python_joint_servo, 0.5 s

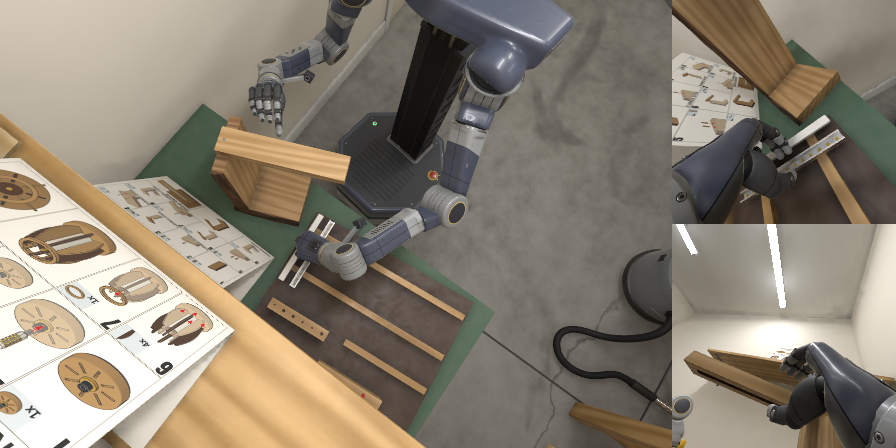R joints 52 16 -53 109 130 -39 -90, 483 -72 1185, 62 78 0, 0 -1 100, 52, tips 15 13 125, 21 80 125, 4 80 125, -12 81 122, -27 82 109. L joints 26 59 -44 56 71 -85 -63, 597 152 906, 0 0 -100, -24 97 0, 23, tips 15 -28 124, 23 -66 125, 6 -66 126, -10 -40 66, -22 -39 59. Torso joints 585. Base. Camera 714 353 2103, -17 -17 -97, -71 71 0
right.servo_j([0.915, 0.272, -0.921, 1.908, 2.263, -0.676, -1.566])
right.gripper.move(0.052)
right.move_thumb(0.015, 0.013, 0.125)
right.move_index(0.021, 0.080, 0.125)
right.move_middle(0.004, 0.080, 0.125)
right.move_ring(-0.012, 0.081, 0.122)
right.move_little(-0.027, 0.082, 0.109)
left.servo_j([0.449, 1.023, -0.776, 0.971, 1.239, -1.491, -1.103])
left.gripper.move(0.023)
left.move_thumb(0.015, -0.028, 0.124)
left.move_index(0.023, -0.066, 0.125)
left.move_middle(0.006, -0.066, 0.126)
left.move_ring(-0.010, -0.040, 0.066)
left.move_little(-0.022, -0.039, 0.059)
torso.move(0.585)
base.move(0.000, 0.000, 0.000)

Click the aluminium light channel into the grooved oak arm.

right.move_thumb(0.015, 0.012, 0.125)
right.move_ring(-0.012, 0.080, 0.122)
right.move_little(-0.027, 0.083, 0.109)
left.servo_j([0.445, 1.003, -0.778, 0.950, 1.230, -1.468, -1.129])
left.move_little(-0.021, -0.039, 0.059)
